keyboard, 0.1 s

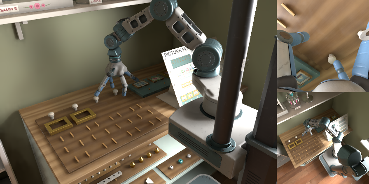R -127 572 1086, 0 100 0, -60 0 80, 90, tips 0 -54 157, 123 0 139, 0 54 157, -124 0 138. Base. Camera 645, -2 48 88, 100 4 0

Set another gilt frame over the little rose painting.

> a17 s16
